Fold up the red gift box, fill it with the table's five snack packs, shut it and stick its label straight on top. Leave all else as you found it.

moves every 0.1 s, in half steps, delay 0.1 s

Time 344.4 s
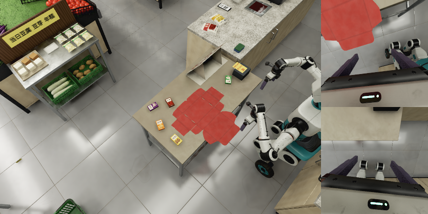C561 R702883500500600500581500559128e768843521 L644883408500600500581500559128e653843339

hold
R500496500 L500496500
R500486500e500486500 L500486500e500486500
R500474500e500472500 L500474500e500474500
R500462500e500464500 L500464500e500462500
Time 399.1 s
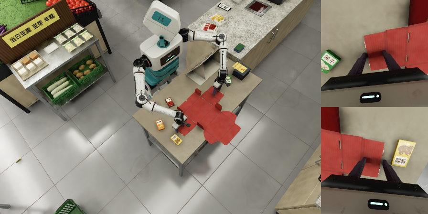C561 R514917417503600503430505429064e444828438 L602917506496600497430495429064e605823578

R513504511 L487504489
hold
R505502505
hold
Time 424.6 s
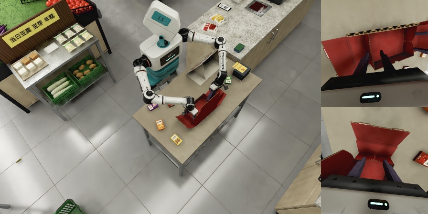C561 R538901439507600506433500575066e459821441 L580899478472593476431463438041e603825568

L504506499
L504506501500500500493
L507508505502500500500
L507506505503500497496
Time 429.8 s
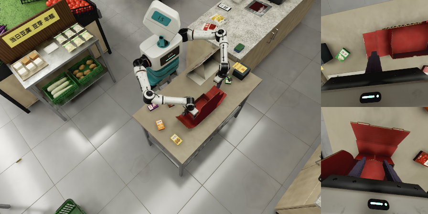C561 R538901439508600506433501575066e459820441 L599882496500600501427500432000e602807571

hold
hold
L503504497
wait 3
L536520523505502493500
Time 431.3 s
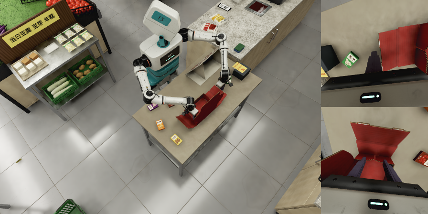C561 R538900439508600506434501575066e459820441 L613907507512599511427516434000e603817571

L481490480497500503500
L476474475493500506500
L471462470492500510500
L463460465491500512500
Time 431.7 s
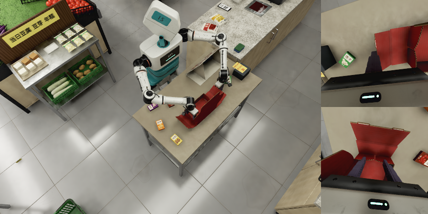C561 R538900439508600506434501575066e459820441 L608903503509599508426512433000e603816570

L461464462489500513514
L461468462490500510507
L461472464494500508513e493484485
L468478468495500507500
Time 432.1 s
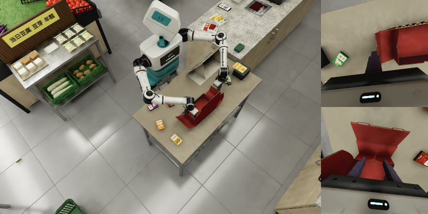C561 R538900439508600506434501575067e459820441 L600894496501600501426501433000e603814569

L475484473495500507529
L481488478494500508500
L479492478494500508522
L476498475490500510500
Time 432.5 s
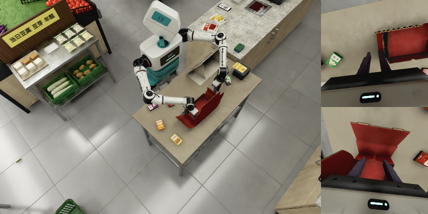C561 R538900439508600506434501575066e459821441 L594890491496600497426495433039e601812567

L471506472487500515519
L471514472486500518500
L473518473485500516500
L484514483492500510500
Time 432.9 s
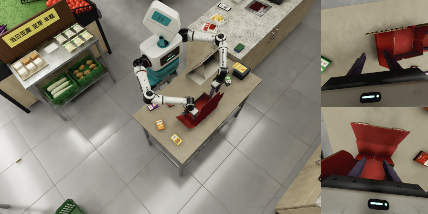C561 R538900439508600506434501575066e459821441 L588891485485598487427480434069e602815568

hold
L500504498500500500500
hold
hold
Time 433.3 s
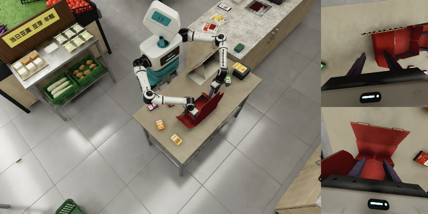C561 R538901439508600506434501575066e459821441 L587892484482597484428476435069e603817568

L493518489494500508510
L483532481489500515500
L481536480489500513500
L478530476490500510474
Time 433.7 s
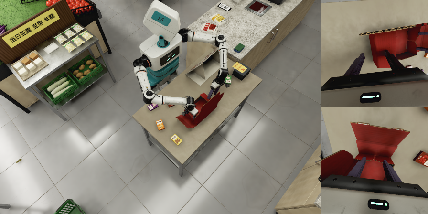C561 R538900439508600506434501575066e459821441 L584896482476595479430468436078e603820570

L479520478
L484512483498502502463e497498486
Re502502500 L491510490e497494488
L500510498502500500476e499500494
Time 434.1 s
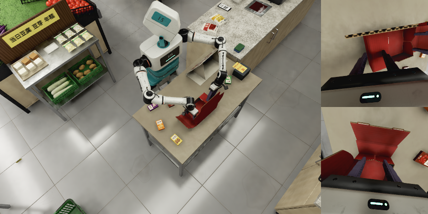C561 R538901439508600506434501575066e459821441 L580899478472593475431463438047e603823568

Re504508499 L502510502e500506500
L504512501500500500492
L507512505502500500500
L507512503503500497494
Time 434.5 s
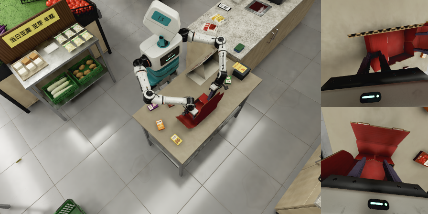C561 R538900439508600506434501575066e459821441 L581900478472593475431463438028e603824569

L507514505507500494500
L507514505508500492500
L507516505510500491500
L507516505510500490500
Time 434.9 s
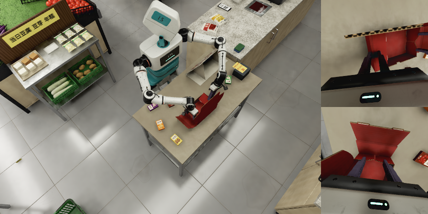C561 R538900439508600506434501575066e459821441 L581900479476595478430468437024e602823567

L505516503510500490500
L504518501512500489506
L502524502512500489503
L502528500511500487504
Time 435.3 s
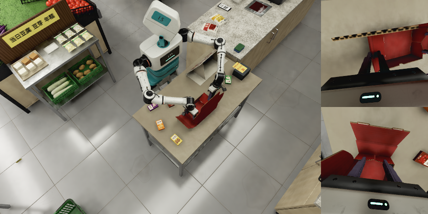C561 R538900439507600506434500575066e459821441 L582902479483597485428477435023e601821563

L500538498513500487500
L500544498513500487500
L502542498513500487500
L500536498511500487500e480500466
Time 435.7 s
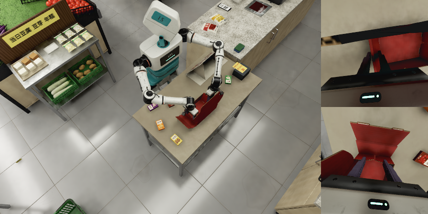C561 R538900439507600506434500575066e459821441 L581909479492599493426489434028e597822556

L500532498508500490500
L502524498506500492492
L504516499505500495500
L505510503505500495485
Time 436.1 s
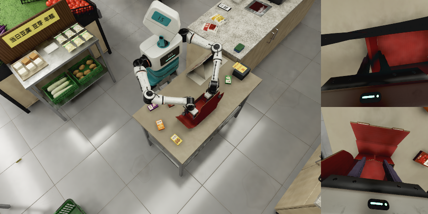C561 R538900439507600506434500575066e459821441 L581914478499600499426498433028e593823550

L507508505
L510506506502500500490
R502504498500500500500 L499504496500500500490
hold
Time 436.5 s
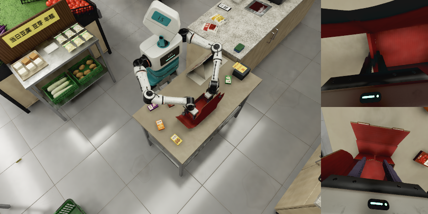C561 R538900439508600506434501575066e459821441 L582914479499600499426499433017e593823550

hold
hold
L497502497
hold
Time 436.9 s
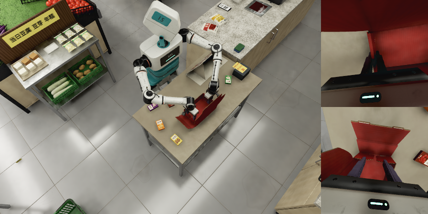C561 R538900439508600506434501575066e459820441 L582914479500600500426500433013e593823549

L499502496500500500496
L501502496502502500494
L502502498
L500500500
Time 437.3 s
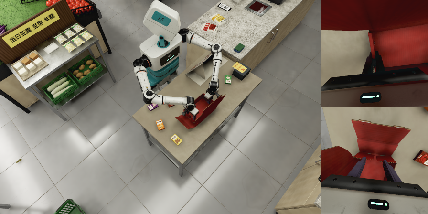C561 R538899439508600506434501575066e459820441 L582914478501600500425501433009e593823549

hold
L500506500
L500514500
L500524500
L500534500
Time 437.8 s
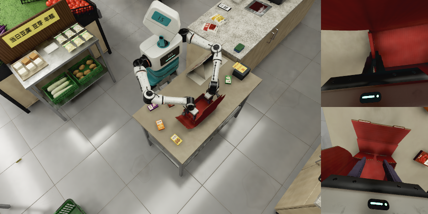C561 R538899439508599506434501575066e459820441 L582914478500600500425500433009e593823549

L500538500
L500536502
hold
hold
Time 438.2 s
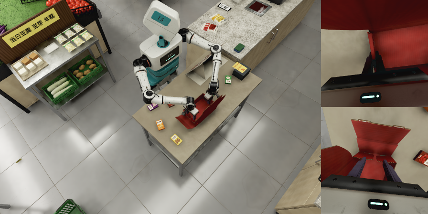C561 R538899439508599506434501575066e459820441 L582915478501600500425501434009e592824548

hold
R491478496500492502503 L498522500
R484448491500482502487 L498516498
R482448484498464500500
R479470480496444501477 L495514497
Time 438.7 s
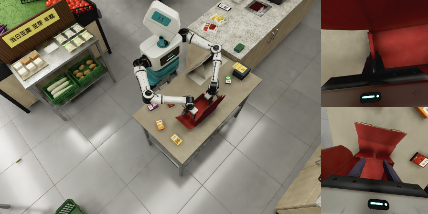C561 R536894438507600506429501571066e457818440 L582915478501600500425501434009e592824548

R476484477496436501500
R476490475497436503463
R474490475497436503500 L498514500
R474490475496436501490
